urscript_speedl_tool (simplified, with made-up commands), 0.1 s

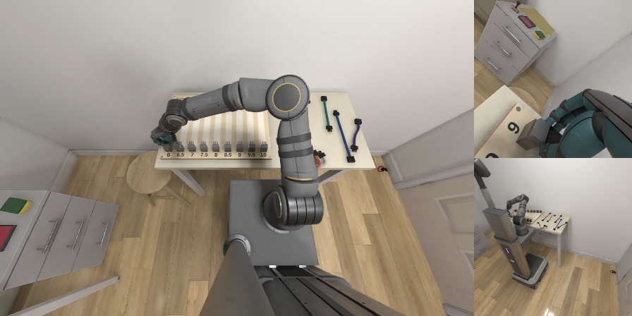R -284 563 316, -1 100 1, -99 -1 11, 20, tips 7 26 103, 18 57 105, 2 59 107. Base. Head 0 66. Camera 1414, 0 91 41, 100 0 0

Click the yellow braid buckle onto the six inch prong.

speedl(in_tool([-0.027, 0.011, -0.001, 0.00, 0.00, 0.00]), a=5)
rq_move(239)
set_thumb([0.000, 0.000, 0.000])
set_index([0.000, 0.000, 0.000])
set_middle([0.000, 0.000, 0.000])
set_base([0.000, 0.000, 0.00])
set_head([0.00, 0.00])
